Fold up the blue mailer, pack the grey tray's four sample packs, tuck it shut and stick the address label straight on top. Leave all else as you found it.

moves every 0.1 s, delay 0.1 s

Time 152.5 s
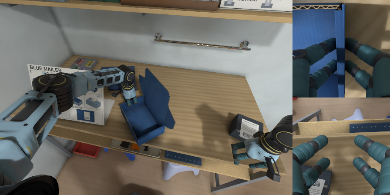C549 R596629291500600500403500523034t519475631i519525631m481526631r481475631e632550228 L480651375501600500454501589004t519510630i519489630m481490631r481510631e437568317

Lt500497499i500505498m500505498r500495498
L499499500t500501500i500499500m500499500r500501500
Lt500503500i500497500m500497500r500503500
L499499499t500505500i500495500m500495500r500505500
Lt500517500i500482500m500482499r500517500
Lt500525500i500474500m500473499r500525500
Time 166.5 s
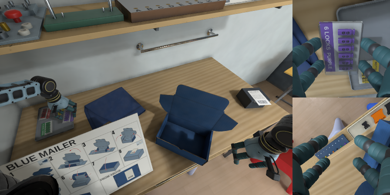C549 R596629292500600500403500523034t519475631i519525631m481526631r481475631e632550228 L404645353499600504401500485050t519533631i519467631m481468631r481533631e389555285

L576483480505530499500
L574481473506527499500e500495502
L572478474507523498500
L565470480508518496500
L558460485509513493500
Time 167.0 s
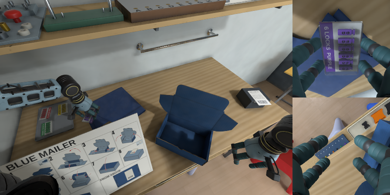C549 R596629292500600500403500523034t519475631i519525631m481526631r481475631e632550228 L437637346503599514403499526050t519533631i519467631m481468631r481533631e389553286

L550447490511509491500
L545437492512508489500
L543432493512507488500
L544432494511506489500
L549438495508505492500
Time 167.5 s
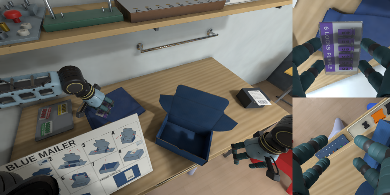C549 R596629292500600500403500523034t519475631i519525631m481526631r481475631e632550228 L460612343519594529409506540050t519533631i519467631m481468631r481533631e388550283

L554445496e523477533
L563453499497502502500e542470553
L570459501491502508500e565462564
L576466501487501512500e581463563
L576472499486501513500e589467551
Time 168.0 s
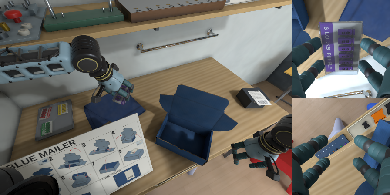C549 R596629292500600500403500523034t519475631i519525631m481526631r481475631e633550228 L486590343518595527410505544050t519533631i519467631m481468631r481533631e408537305

L569486493490501509500
L558503488495501505500
L547528485
L538549485500500500500
L533566485e534523511
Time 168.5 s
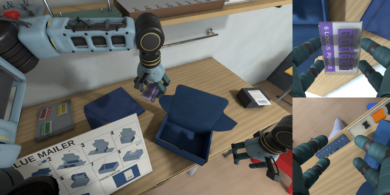C549 R596629291500600500403500523034t519475631i519525631m481526631r481475631e632550228 L513590340507599515410499544050t519533631i519467631m481468631r481533631e436534317

L531574484e533527509
L533575483
L536572480
L544561475
L551551471499501499500
